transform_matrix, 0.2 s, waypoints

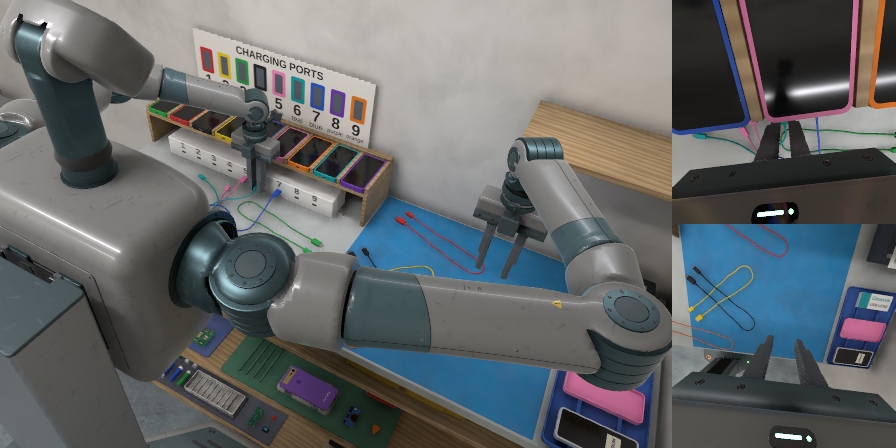R 499 -490 1099, 0 0 -100, -1 -100 0, 40. L 670 194 884, -2 0 -100, 0 -100 0, 15. Base. Camera -280 -501 1839, 67 31 -68, 47 -88 6
right matrix: 1.000 -0.008 -0.001 0.499 -0.008 -1.000 -0.002 -0.490 -0.001 0.002 -1.000 1.099; gripper: 0.040
left matrix: 1.000 -0.001 -0.024 0.670 -0.001 -1.000 0.004 0.194 -0.024 -0.004 -1.000 0.884; gripper: 0.015
base: 0.000 0.000 0.000

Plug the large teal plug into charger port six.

right matrix: 1.000 -0.007 -0.002 0.501 -0.007 -1.000 -0.001 -0.490 -0.002 0.001 -1.000 1.098
left matrix: 1.000 -0.007 0.004 0.684 -0.007 -1.000 -0.002 0.195 0.004 0.002 -1.000 0.885; gripper: 0.000
